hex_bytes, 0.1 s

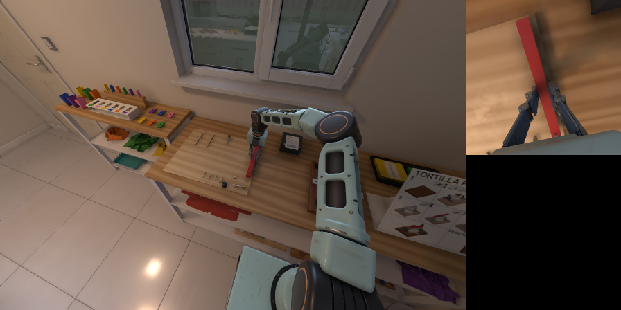R 125 690 597, 0 100 0, 95 0 -31, 23. Base. Camera 729, 0 75 66, 100 0 0

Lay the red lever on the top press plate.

7FB81170B8018038E9FE2800800800
